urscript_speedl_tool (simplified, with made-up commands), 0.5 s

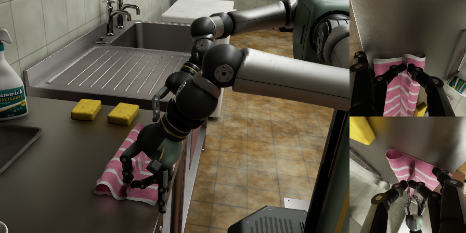R -22 463 909, -51 66 -56, 84 51 -18, 0, tips 0 -9 146, 23 58 151, 0 8 148, -23 77 145. L -71 468 636, -52 85 9, -83 -53 18, 0, tips 0 7 146, 23 -87 141, 0 -10 148, -23 -77 145. Camera 529, 2 45 89, 100 -4 0

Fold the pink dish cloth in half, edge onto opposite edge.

right: speedl(in_tool([-0.003, -0.004, -0.001, -0.10, 0.01, 0.10]), a=5)
right: rq_move(255)
right: set_thumb([0.000, 0.000, 0.000])
right: set_index([0.000, 0.000, 0.000])
right: set_middle([0.000, 0.000, 0.000])
right: set_ring([0.000, 0.000, 0.000])
left: speedl(in_tool([0.000, 0.002, -0.002, 0.14, -0.01, 0.00]), a=5)
left: rq_move(255)
left: set_thumb([0.000, 0.000, 0.000])
left: set_index([0.000, 0.000, 0.000])
left: set_middle([0.000, 0.000, 0.000])
left: set_ring([0.000, 0.000, 0.000])
